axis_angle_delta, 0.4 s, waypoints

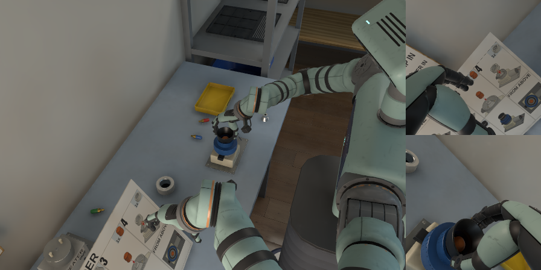R 433 -144 124, 0 0 -100, 99 -12 0, 49, tips 14 10 105, 20 72 106, 5 71 105. L 383 326 308, 0 0 -100, -100 0 0, 81, tips 13 10 103, 18 -89 104, 3 -90 105. Base. Camera 168 637 990, 28 -63 -73, -93 -37 -4

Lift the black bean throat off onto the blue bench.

right position: -0.2 -4.3 2.5; rotation: 0.00 0.01 -1.00 8.9; gripper: 3.4; thumb: 0.1 3.2 -0.9; index: -0.1 -1.6 -0.2; middle: -0.1 -2.0 -0.5
left position: -0.1 0.1 0.0; rotation: -0.68 0.71 -0.18 0.2
base: 0.0 0.1 0.0
